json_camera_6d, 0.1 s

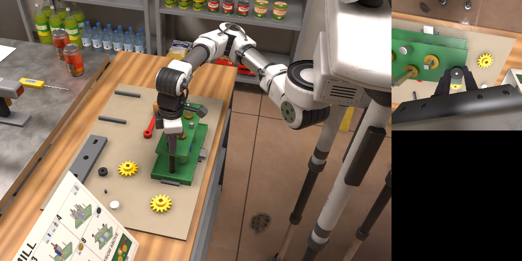R -70 40 1108, -3 73 68, 15 68 -72, 29. Base. Camera 938, 3 -73 -68
{"arm": {"position": [-0.070, 0.040, 1.108], "rotation": [0.988, -0.083, 0.132, 0.153, 0.677, -0.720], "gripper": 0.029}, "base": [0.000, 0.000, 0.000]}

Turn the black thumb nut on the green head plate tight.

{"arm": {"position": [-0.070, 0.040, 1.108], "rotation": [0.929, 0.273, -0.252, -0.370, 0.627, -0.686], "gripper": 0.000}, "base": [0.000, 0.000, 0.000]}
